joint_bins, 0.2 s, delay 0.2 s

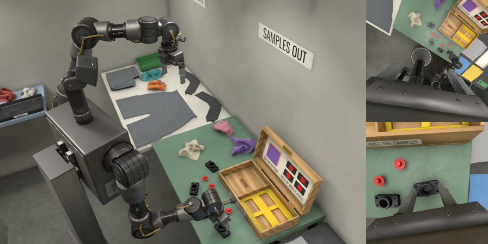R joints -3 -10 32 116 -8 -95 -18, 387 -378 63, 26 -4 -97, -12 -99 1, 54. L joints 160 -14 -137 75 -26 81 -161, 456 -38 680, 0 0 -100, 0 -100 0, 110. Torso joints 926. Base. Camera -250 -1035 1376, 47 64 -61, 76 -64 -9

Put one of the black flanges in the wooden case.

126 130 124 126 129 131 134 126 128 128 128 128 128 128 128 255 128 128 128 128
